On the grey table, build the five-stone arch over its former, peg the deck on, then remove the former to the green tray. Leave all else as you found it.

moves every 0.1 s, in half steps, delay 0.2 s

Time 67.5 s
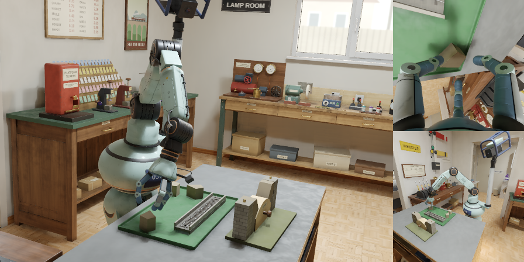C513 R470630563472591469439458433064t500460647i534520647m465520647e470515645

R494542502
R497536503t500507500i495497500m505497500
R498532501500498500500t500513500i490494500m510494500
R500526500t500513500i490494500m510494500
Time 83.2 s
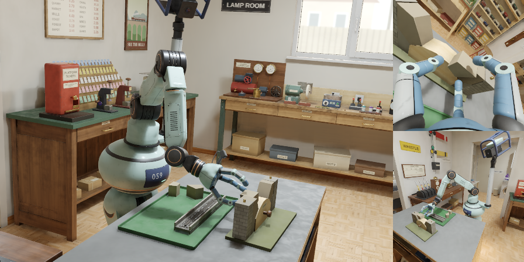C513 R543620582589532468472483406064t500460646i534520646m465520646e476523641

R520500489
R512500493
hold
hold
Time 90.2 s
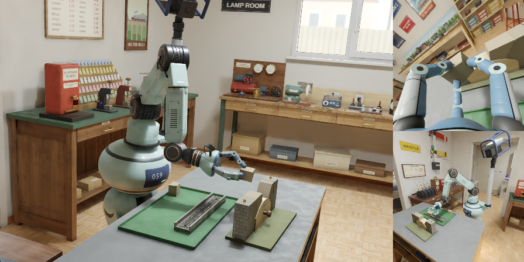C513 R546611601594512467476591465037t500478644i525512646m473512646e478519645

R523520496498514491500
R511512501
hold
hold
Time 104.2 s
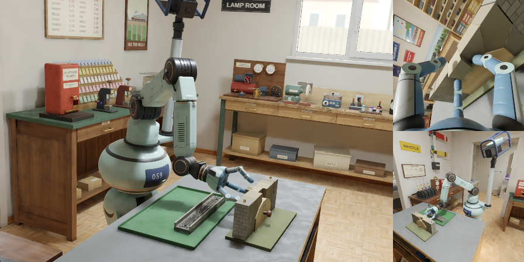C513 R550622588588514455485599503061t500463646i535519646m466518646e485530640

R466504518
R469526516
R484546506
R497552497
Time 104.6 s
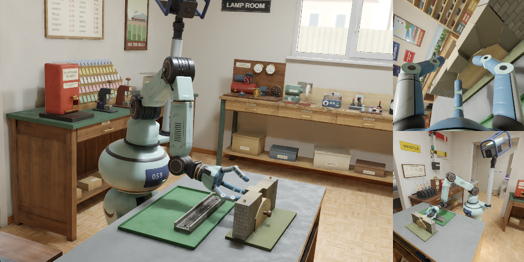C513 R545623590588514455485599503062t500461646i534519646m466519646e483530640

R505542493
R514524491
R522508489
R519500492
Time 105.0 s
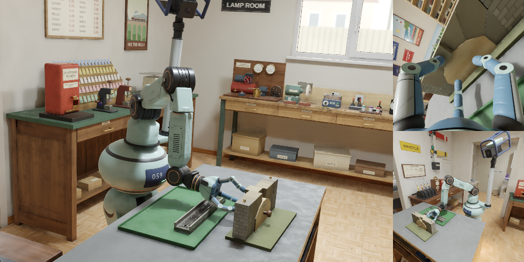C513 R544632590588514455485599503062t500461646i534519646m466519646e484538635

R512500495
hold
R502500499
hold
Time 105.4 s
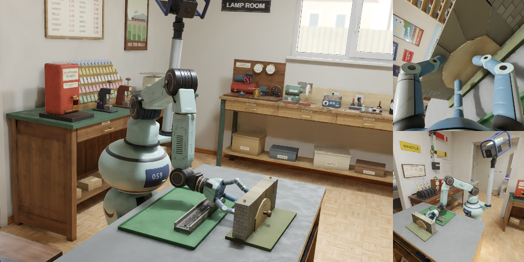C513 R548633588588514455485599503062t500461646i534519646m466519646e486540636

hold
R480494511
R461488519500498500500t500494500i505503500m495504500
R460484518506492501500t500482500i515509500m484510500
R471486511511484501500t500482500i515509500
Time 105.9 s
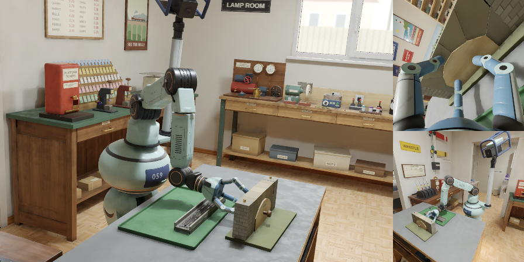C513 R545632590588514455485599503062t500461646i534519646m466519646e485539635

R475486505514476504500
R474488500515470506500
R472490500515464511500
R472492500511464517500
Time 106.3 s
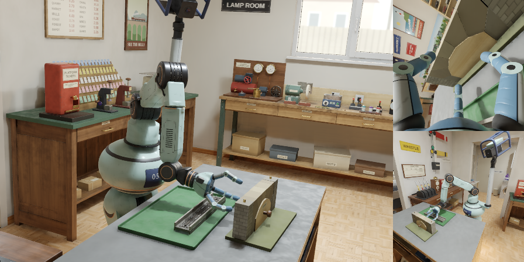C513 R539630592593519469482598508097t500443647i548528647m451528647e477534634

R472494497508464522500
R475494498505464527500
R475496498500464534500
R476498496497466537500
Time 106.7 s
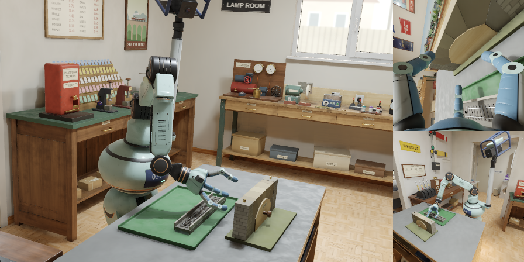C513 R533628593594534496467594509098t500443646i549529646m450529646e469530634

R476498496493468542500
R479498499490470545500
R479498499487470547500
R479502499487472547500
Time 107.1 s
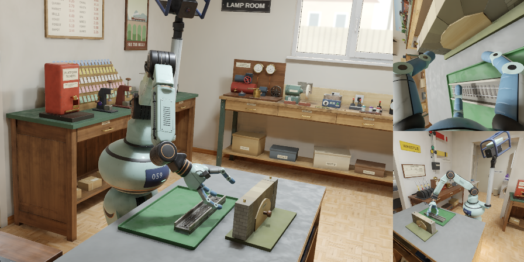C513 R527629593579559516441580494098t500443646i549529646m450529646e467525636

R482504500483474548500
R482504500480476548500
R483506501479476546500
R483510501479476546500
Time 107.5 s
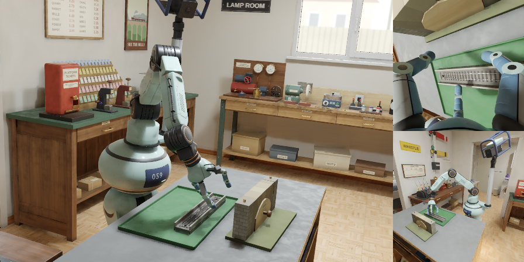C513 R522630593554582520422557475098t500443646i549529646m450529646e471520642

R484514503477476545500
R487516503476478540500
R491518505478480533500
R495518504483484527500
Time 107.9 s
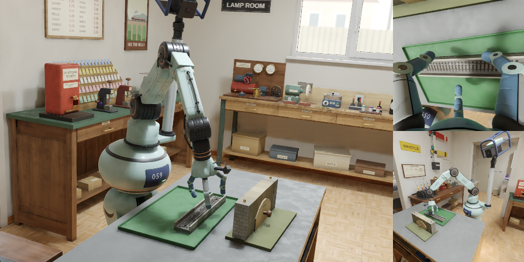C513 R516633592517598510415519452098t500443646i549529646m450529646e477517647

R498514504490490516500
R500508503495494507500
hold
hold
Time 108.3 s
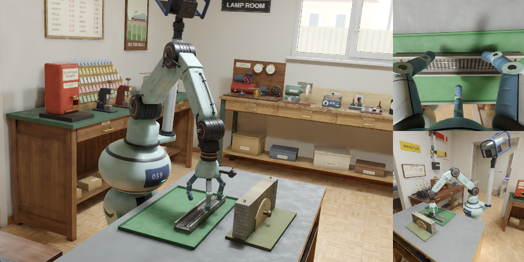C513 R515636592500600500418500442098t500443646i549529646m450529646e483517650

hold
R500522500
R499544498501500502500t500507500i495497500m505497500
R500548497t500513500i489494500m511494500
R502538499500498500500m511494500
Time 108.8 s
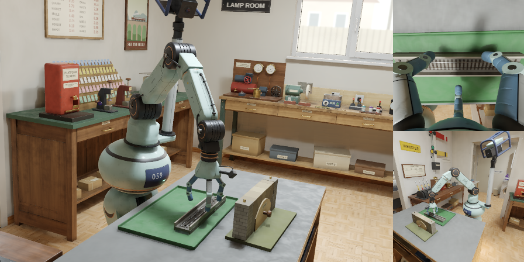C513 R515638592500600499419500442098t500443646i549529646m450529646e483518650

R500522500t500501500i498498500m502498500
R498506501t500503499i493496499m507496499
Rt500508499i489494498m512493498
Rt500511498i485492497m516491497
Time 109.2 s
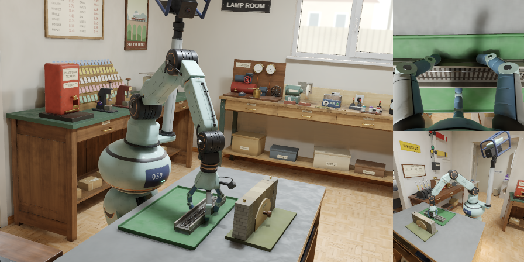C513 R515646592499600500419499441079t500453647i541523647m458524646e485523647

Rt500510499i487494498
hold
Ri491498499m514491498
Rt500506499i493499499m513492498
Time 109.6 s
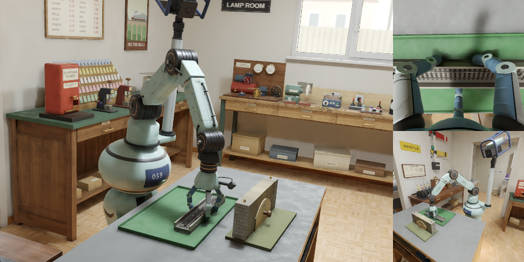C513 R515646592499600500419499441071t500455646i535517645m460524646e485523647

Rt500505499i495500499m511493498
Rt500503500i496501500m510494499
R500496500t500502500i497502500m508495499
R500476500i497502500
R502450499t500503500m509494499
R515426496500502500500t500504499i495501499
R530410493499502498500m510493498
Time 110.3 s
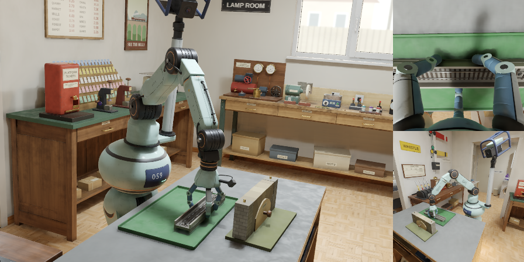C513 R515642592499600500419499441072t500455646i536517646m459524646e485521647

R555406488499502498500
R574408483499502498500m510494499
R586416481499500498500
R590424480
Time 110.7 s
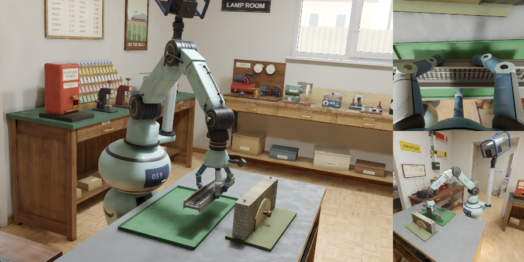C513 R522626591500600499418500442072t500456646i535517646m459524646e484515653

R591434479499500498500
R587448480499502498500
R581464482
R574478483499502498500
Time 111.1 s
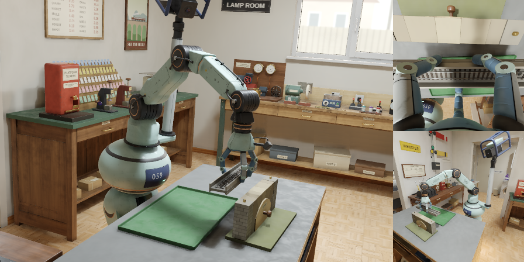C513 R543607586501600498418500443072t500456646i535517646m459525647e491519654

R560498484502504499500
R545516489503504500500
R528532493503502503500
R513538497
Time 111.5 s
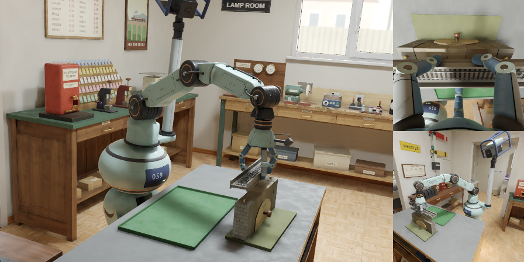C513 R558604583501600499417500445072t500456646i535517646m459525647e499532650

R503528500
R500512500
hold
R500500500
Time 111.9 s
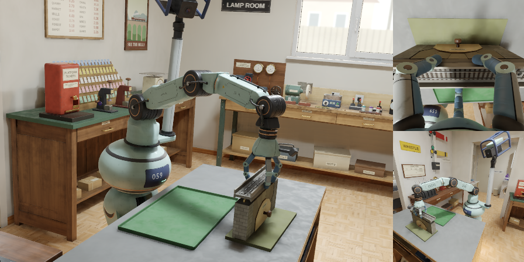C513 R560611582500600499417500445072t500456646i535517646m459525647e503541647

hold
hold
R500506500501502502500
R500516500503502503500
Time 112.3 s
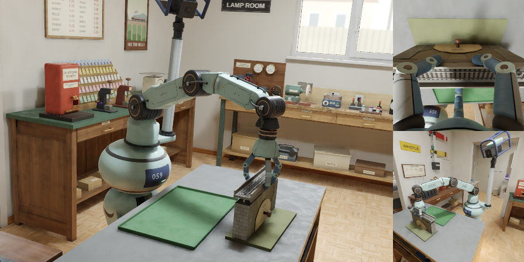C513 R560611582500600499417500445072t500456646i535517646m459525647e503541647

R502520499
R500516500501500502500
R500510500
R501508502
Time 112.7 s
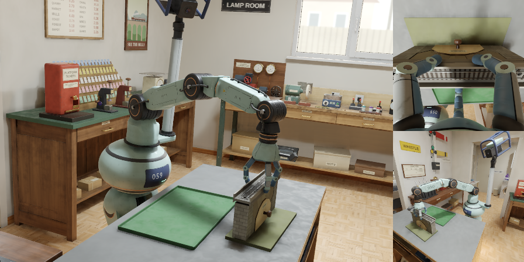C513 R561614582499600500416499446072t500456646i535517646m459525647e504544646

hold
R500502500
hold
hold
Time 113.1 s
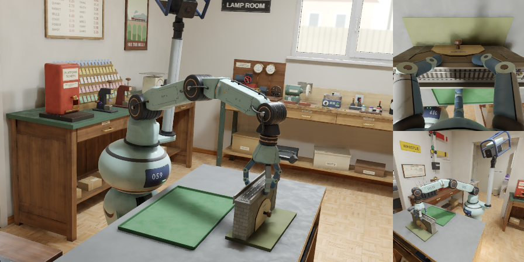C513 R561616582498600501416499446072t500456646i535517646m459525647e504545646

R500502500t500502500i498500500m505497500
Rt500501500i500500501m501500500
Rt500498500i502501500m498501500
Rt500496500i504503500m496502500
Rt500489500i513509500m491505500
Rt500485500i514511500m489505500
Rt500490501i510509501m495502500
Rt500497500
hold
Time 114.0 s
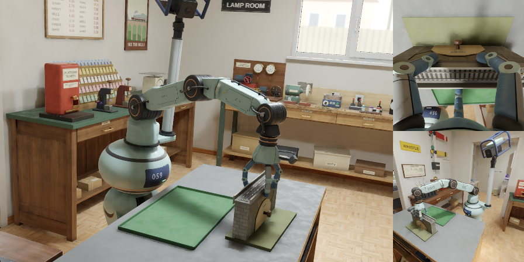C513 R561617582498600501416499446092t500446646i546524646m451529647e504545646

Rt500501500m501499500
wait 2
R500488500
R500466500
R499450506497490503500
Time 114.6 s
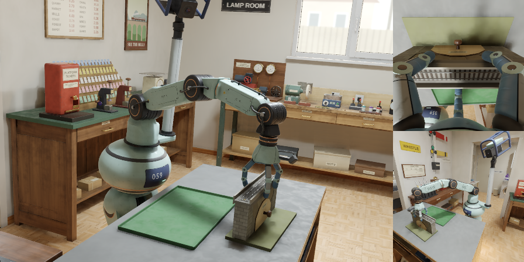C513 R561616582498600501416499446100t500442646i550529647m450529647e504545646

R499448514494472505500
R499452527491456508500
R499460540490446510500
R498466548492442512500
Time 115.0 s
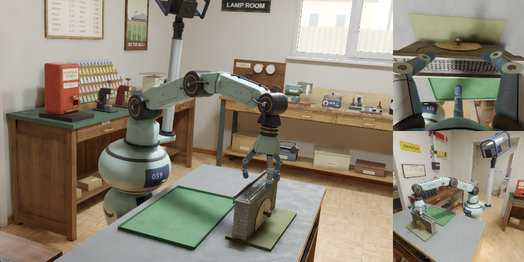C513 R560607583497600498422496438100t500442647i550529647m450529647e504540648

R496472552493440514500
R496476555493440514500
R496478555496442514500
R496480558496442514500
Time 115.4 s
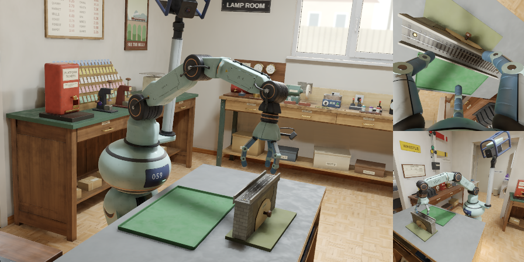C513 R560600593491599489456486411100t500442647i550529647m450529647e502525659

R496482558496442514500
R496482561496440514500
R496484561497442515500
R497486559497442515500
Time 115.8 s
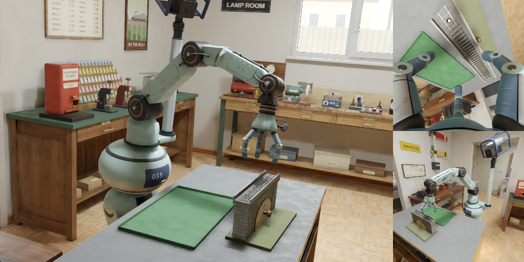C513 R559595605488597480501480402100t500442647i550529647m450529647e499513669

R497488559496442514500
R496488561496442514500
R494488559497442515500
R496488561497442515500
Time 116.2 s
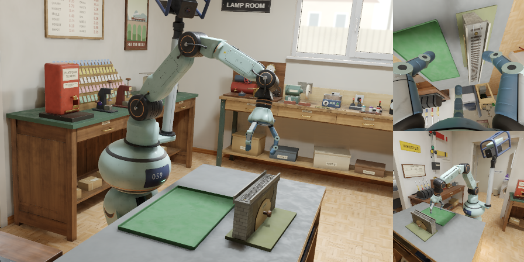C513 R558592618489595471546479414100t500442647i550529647m450529647e495505679

R496490558496444514500
R496490558494442515500
R496490561494440515500
R496490561496442514500
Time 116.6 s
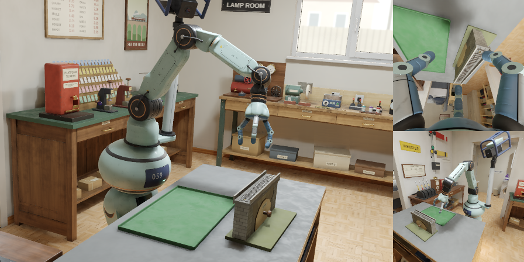C513 R557590631493593464580483443100t500442647i550529647m450529647e489498688

R494492559496444514500
R494494559494444515500
R496494558493442514500
R494492559493442514500
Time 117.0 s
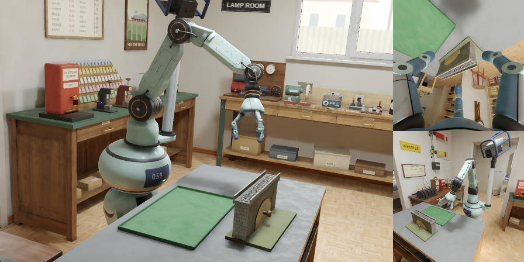C513 R556588642500591458597491479100t500442647i550529647m450529647e482493695

R494492559492442512500
R496494561490442513500
R494496559490442513500
R494496559490442513500
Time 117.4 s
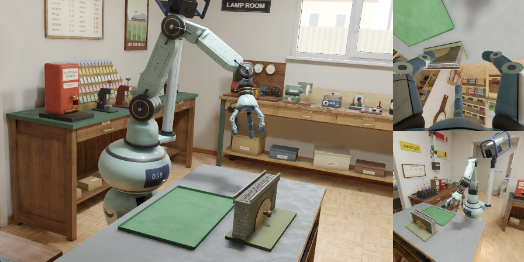C513 R555586657511588454596502529100t500442647i550529647m450529647e474489701

R494496559489440512500
R496496558489442512500
R495498556489444512500
R495500554489448509500
